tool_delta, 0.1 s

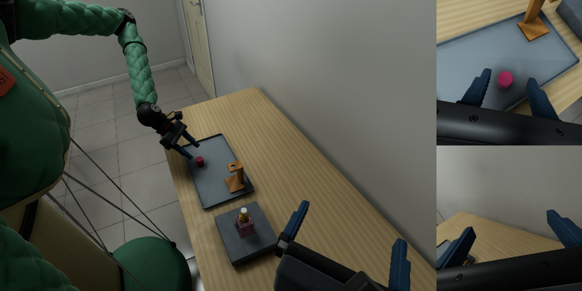R 142 332 151, 55 19 82, 84 -4 -55, 110. L -171 652 638, 65 72 -24, -35 0 -94, 55. Camera 739, -8 70 71, 99 11 0

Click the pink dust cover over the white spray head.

R500500500 L493497506500500499500
